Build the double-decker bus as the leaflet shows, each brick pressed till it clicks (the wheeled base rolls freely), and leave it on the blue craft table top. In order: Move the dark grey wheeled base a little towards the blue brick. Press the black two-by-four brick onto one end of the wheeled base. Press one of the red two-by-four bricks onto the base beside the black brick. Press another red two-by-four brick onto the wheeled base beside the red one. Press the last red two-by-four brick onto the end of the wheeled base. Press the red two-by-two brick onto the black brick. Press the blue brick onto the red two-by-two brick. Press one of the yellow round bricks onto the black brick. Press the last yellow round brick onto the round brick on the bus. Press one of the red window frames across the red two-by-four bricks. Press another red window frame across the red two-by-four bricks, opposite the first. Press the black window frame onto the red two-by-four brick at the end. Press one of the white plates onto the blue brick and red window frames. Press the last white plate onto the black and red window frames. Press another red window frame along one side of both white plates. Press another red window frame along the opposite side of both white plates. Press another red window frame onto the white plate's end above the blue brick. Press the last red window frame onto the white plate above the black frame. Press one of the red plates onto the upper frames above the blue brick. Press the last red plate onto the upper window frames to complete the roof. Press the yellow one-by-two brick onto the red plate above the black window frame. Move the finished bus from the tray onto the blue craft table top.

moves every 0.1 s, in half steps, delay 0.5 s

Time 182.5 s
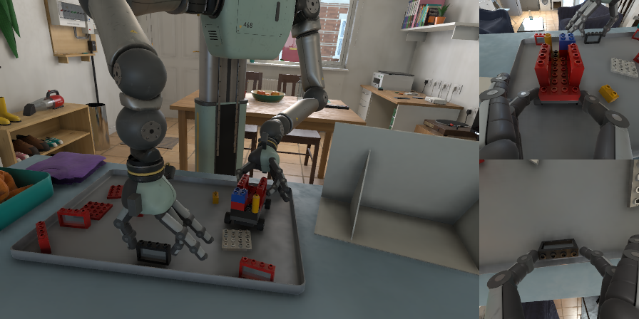C522 R463592358502600500599498485064t500459645i523603629m500540647r477602629e429483414 L515590417477543413405507529058t500540645i523418644m500463647r477416643e579549541

R501496503t500533490i500492506m500453481r500494505
R503488506t500534489i500493505m500452480r500494505
R508478511500498500500t500534489i500494505r500494505
R513470518500492500500i500493504r500493505
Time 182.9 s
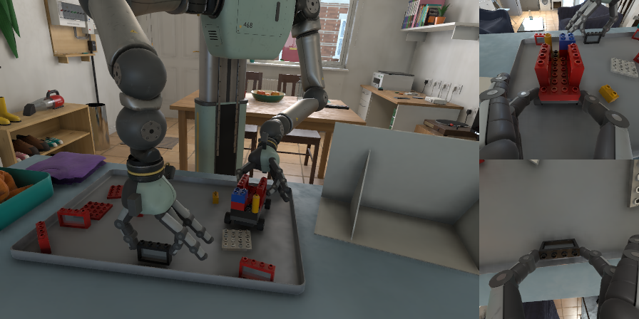C522 R463592358502600500599498485058t500461645i523602629m500537646r477602630e429483414 L515590417477543413405507529058t500540645i523418644m500463647r477416643e579549541

R516466522500484500500i500493504r500493504
R517468523500474500500i500496503r500493504e495478497
R517470523500466500500r500493504
R519470524500462500500r500493504
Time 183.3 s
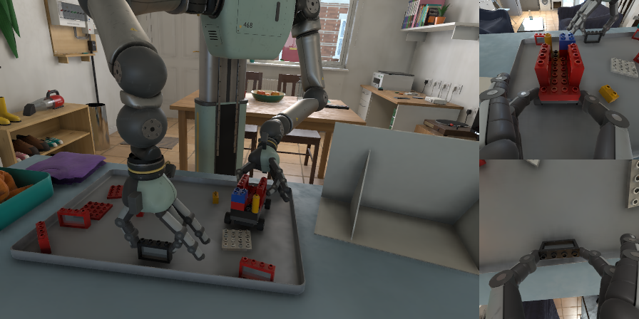C522 R464590359502600500599498486057t500462644i523594637m500537646r477594636e428482415 L515590417477543413405507529058t500540645i523418644m500463647r477416643e579549541

R518472525499464502500r500493504
R521474525500464500500
R522476527500464500500r500496502
R522476527500464500500
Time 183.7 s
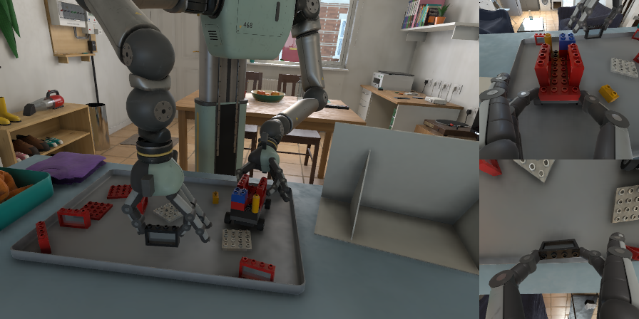C522 R468584363502600500600498504056t500462644i523587642m500537646r477587641e425477415 L515590417477543413405507529058t500540645i523418644m500463647r477416643e579549541

R522476527500464500500
R522478527500464500500
R522480527500464500500
R524480528502464501500
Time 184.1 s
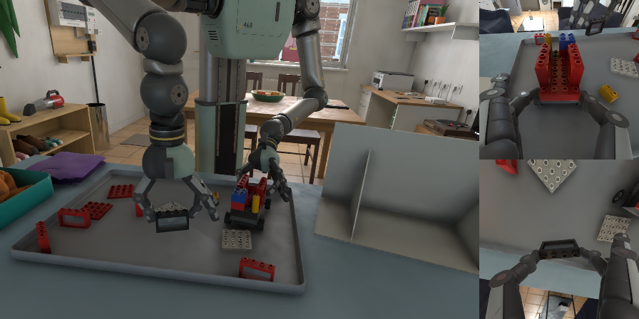C522 R472579368502600500595498531056t500462644i523589640m500537646r477580644e424475416 L515590417477543413405507529058t500540645i523418644m500463647r477416643e579549541

R525480529502464501500
R524480528500464500500
R523480530500464500500
R523482530500464500500e505488498
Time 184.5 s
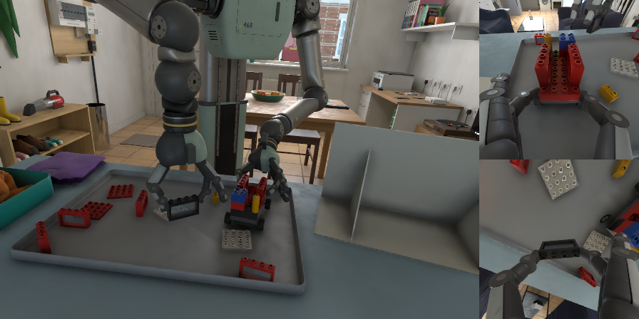C522 R477574374502600501583498555056t500462644i523589640m500537646r477579645e423473416 L515590417477543413405507529058t500540645i523418644m500463647r477416643e579549541

R525482529500462500500e512486495
R524482528500464500500
R524482528500464500500
R524484531500464500500
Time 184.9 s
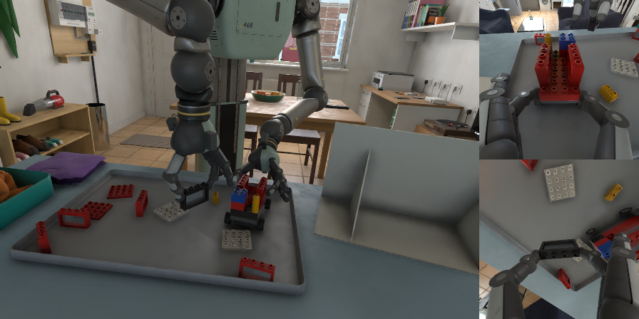C522 R482570380501600502563498578056t500462644i523589640m500537646r477579645e423471415 L515590417477543413405507529058t500540645i523418644m500463647r477416643e579549541

R527482530500464500500
R525484529500464500500
R523484530500464500500
R524486531500464500500e515480492
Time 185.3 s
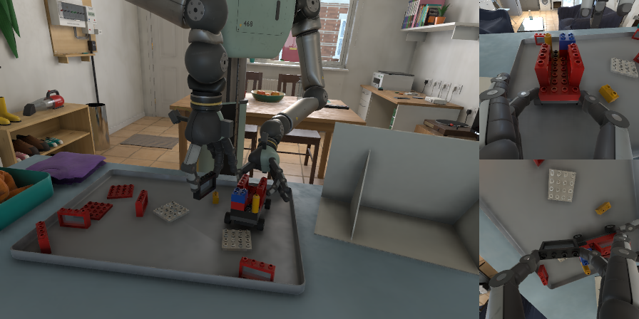C522 R486567385501600502542498591056t500462644i523589640m500537646r477579645e425469415 L515590417477543413405507529058t500540645i523418644m500463647r477416643e579548541

R524486531500464500500e520472492
R524484531500464500500e517478493
R524486531500464500500e519480494
R527488530500464500500e529476493
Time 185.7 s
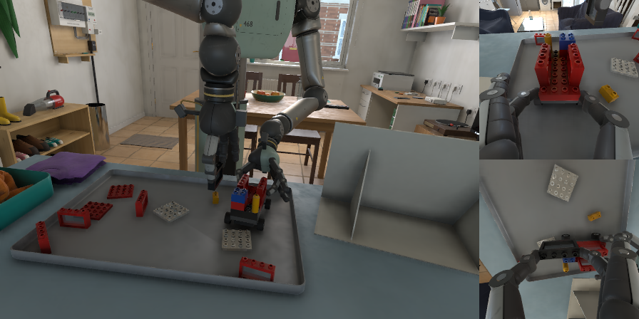C522 R492564391500600502516498599056t500462644i523589640m500537646r477579645e427467414 L515590417477543413405507529058t500540645i523418644m500463647r477416643e579548541

R525488529500464500500e526480493
R524486531500464500500
R524490531500464500500
R524492531500464500500
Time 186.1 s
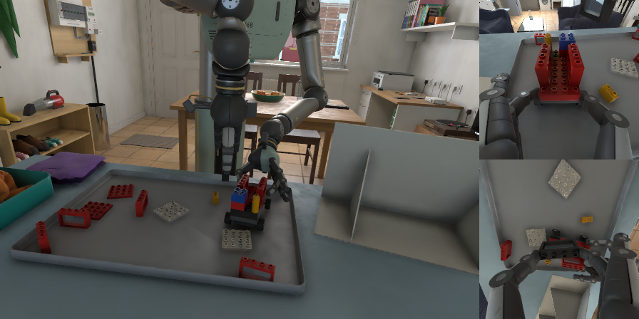C522 R498561398500600502485498599056t500462644i523589640m500537646r477579645e431462412 L515590417477543413405507529058t500540645i523418644m500463647r477416643e579549541

R524492531500464500500
R526496532500464500500
R526502532500464500500
R526508532500464500500
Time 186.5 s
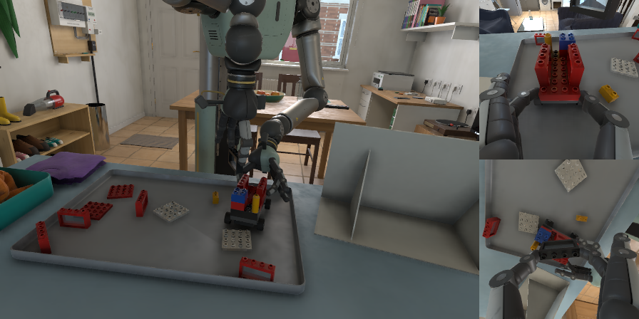C522 R503559405500600502459498591056t500462644i523589640m500537646r477579645e436459411 L515590417477543413405507529058t500540645i523418644m500463647r477416643e579549541

R524514528500464500500
R521520525500464500500e532502494
R517526523500464500500
R515530519500464500500
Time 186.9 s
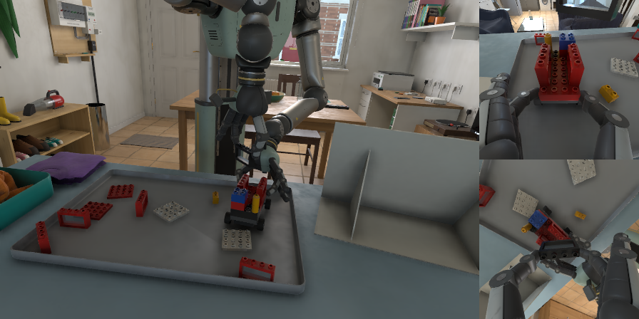C522 R508559410499600502438498579056t500462644i523589640m500537646r477579645e441458410 L515590417477543413405507529058t500540645i523418644m500463647r477416643e579549541

R512532515500464500500
R509534514500464500500
R506534510499466497500e512528499
R504532509501472498500
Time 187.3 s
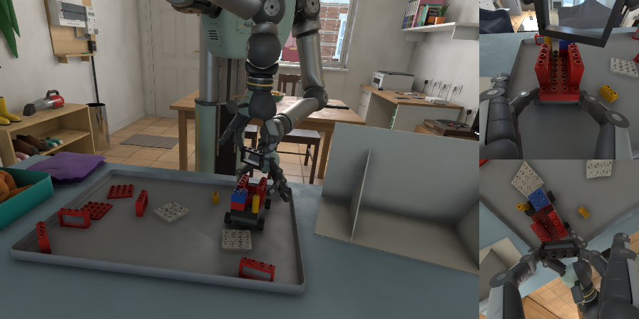C522 R513564416499600501417498556056t500462644i523589640m500537646r477579645e448459409 L515590417477543413405507529058t500540645i523418644m500463647r477416643e579549541

R503530504500480500500
R500522500499490502500
R499514497
R499506497500500500500
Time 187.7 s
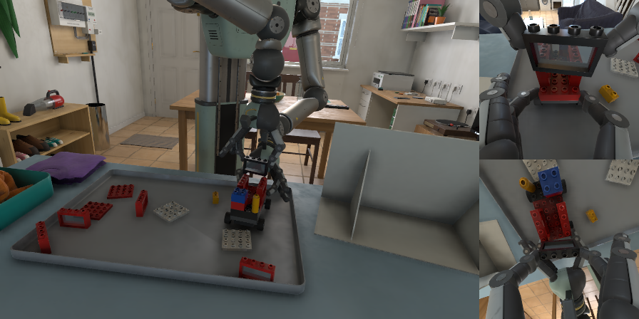C522 R515571418499600501406499533056t500463644i523589640m500537646r477579645e451463408 L515590417477543413405507529058t500540645i523418644m500463647r477416643e579549541

hold
hold
hold
hold
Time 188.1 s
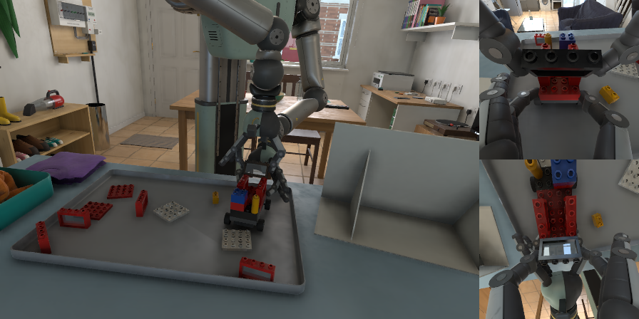C522 R515574419499600501403498526056t500464644i523589640m500538646r477579645e453465408 L515590417477543413405507529059t500540645i523418644m500463647r477416643e579550541

hold
hold
R498514490499500497500
R499524484500502496500
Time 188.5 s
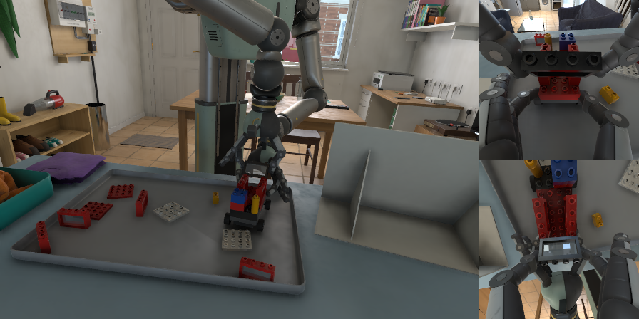C522 R515574419499600501403498526056t500464644i523589640m500538646r477579645e453465408 L515590417477543413405507529059t500540645i523418644m500463647r477416643e579550541

R502526483503502495500
R502522483502502496500
R500516487499502497500
R499510493 Lt500489498i500501500m500519496
R498504499 L501496503498500499500t500502501i500480485m500492502r500481486
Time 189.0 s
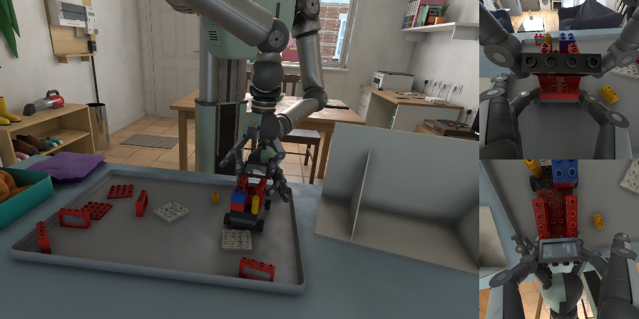C522 R515577418500600502403499526056t500464644i523589640m500538646r477579645e453467408 L515590417477543413405507529059t500539645i523418644m500463647r477416643e579550541

R497502501 Lt500505501i500480486m500487503r500479484
Li500484489m500488503r500483486
Li500493495r500493494
Li500497498m500498500r500497498
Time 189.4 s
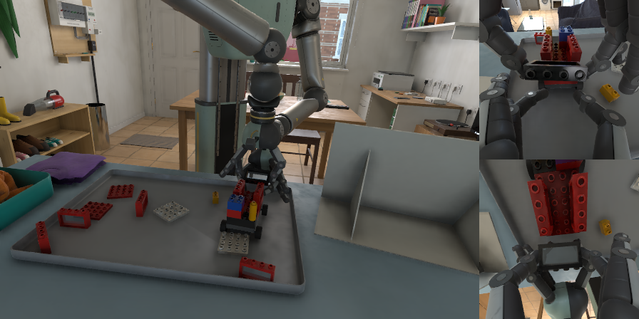C522 R516580415502600502404501527056t500463644i523589640m500537646r477579645e452469408 L516591417477543413405507529033t500530644i523418644m500479644r477416643e579550541

Rt500531491m500451481r500499500 Lr500497497
R490490506t500525494m500459487 Lr500499499
R477478510t500521495m500465490r500499500 Li500499499
R456478515510498498500t500518497m500469493
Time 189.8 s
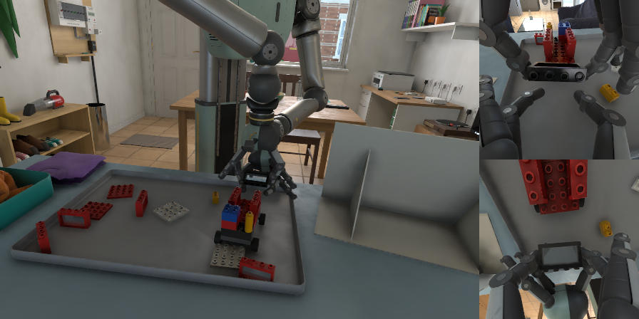C522 R515581415502600502404501527056t500463644i523589640m500537646r477579645e451469408 L516591417477543413405508529048t500534645i523399630m500468647r477399631e579550541

R432488521523498494500t500516497m500473494
R417502524531498492500t500515498m500475495
R412514526533498493500t500514498m500477496 Lt500501500m500499500
R414522525533498493500t500513498m500478496 Lt500504500m500496500
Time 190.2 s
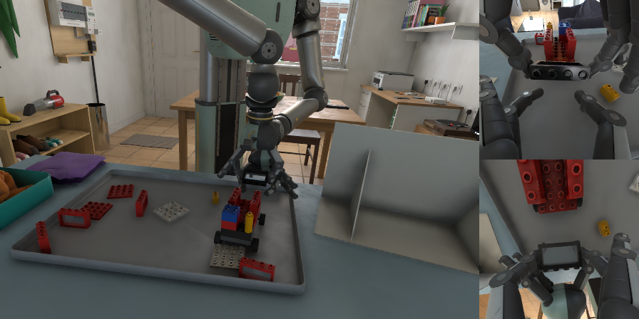C522 R513579415502600502404501527057t500463644i523589640m500538646r477577645e448468408 L516591417477543413405508529050t500534645i523399630m500467647r477397629e579550541

R416526526533496493500m500479496 Lt500508500m500492500
R419530525533496493500t500513498 Lt500511500m500490500
R417536524535498494500m500480496 Lt500512500m500488500
R425538522535498494500 Lt500513500m500488500
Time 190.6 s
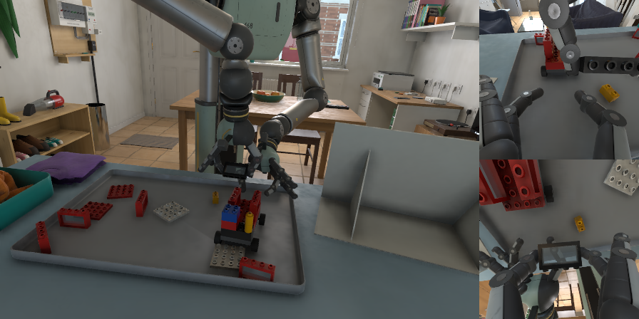C522 R497579420507597522403501526058t500462645i523589640m500538647r477577645e429469413 L515590417477543413405508529050t500534645i523399630m500467647r477398629e579550541

R436538518532498494500 Lt500510500m500491500
R454534514528498494500t500512498
R472526510522498496500
R486516506513498498500
